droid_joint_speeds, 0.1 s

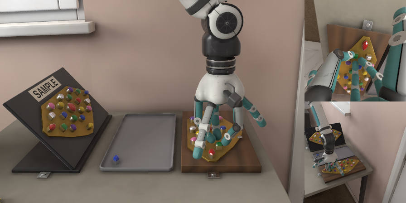R joints -7 67 72 0 40 -126, 690 81 791, 0 0 -100, -68 73 0, 15, tips 0 -16 147, 109 -36 132, 9 12 147, -9 12 147, -109 -36 132. Torso joints 758. Base. Camera 598 -587 1100, -8 95 -31, 100 6 -5

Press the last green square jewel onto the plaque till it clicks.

[0.00, 0.00, 0.00, 0.00, 0.00, -0.02, 0.95, 0.000, 0.000, 0.000, 0.000, 0.000, 0.000, 0.000, 0.000, 0.000, 0.000, 0.000, 0.000, 0.000, 0.000, 0.000, 0.000, 0.000, 0.000, 0.00]
